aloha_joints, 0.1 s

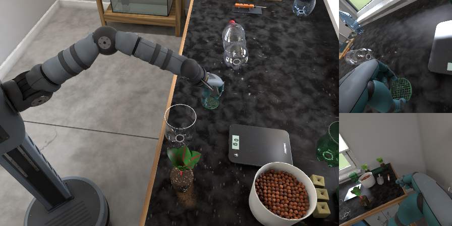R joints 67 46 -15 118 -87 80 -109, 394 -70 357, -10 84 -54, 98 17 9, 96, tips 15 -12 123, 21 106 124, 4 106 125, -13 107 122, -28 104 102. L joints -25 121 -30 60 -68 44 -113, 309 706 107, 0 0 -100, 1 -100 0, 28, tips 15 -16 124, 15 -73 125, 6 -44 67, -10 -41 59, -21 -41 53. Torso joints 699. Camera 767 203 849, -52 36 -78, 58 81 -2
[-0.433, 2.120, -0.522, 1.042, -1.181, 0.766, -1.972, 0.29, 0.015, -0.016, 0.124, 0.015, -0.073, 0.125, 0.006, -0.044, 0.067, -0.010, -0.041, 0.059, -0.021, -0.041, 0.053, 1.166, 0.809, -0.267, 2.052, -1.512, 1.399, -1.902, 1.00, 0.015, -0.012, 0.123, 0.021, 0.106, 0.124, 0.004, 0.106, 0.125, -0.013, 0.107, 0.122, -0.028, 0.104, 0.102, 0.699]

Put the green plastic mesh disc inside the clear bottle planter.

[-0.383, 2.210, -0.529, 1.048, -1.135, 0.903, -1.930, 0.13, 0.015, -0.020, 0.124, 0.016, -0.069, 0.124, 0.006, -0.044, 0.067, -0.011, -0.042, 0.059, -0.021, -0.041, 0.054, 1.165, 0.808, -0.267, 2.053, -1.512, 1.399, -1.901, 1.00, 0.015, -0.012, 0.123, 0.021, 0.106, 0.124, 0.004, 0.106, 0.125, -0.013, 0.107, 0.122, -0.028, 0.104, 0.102, 0.699]
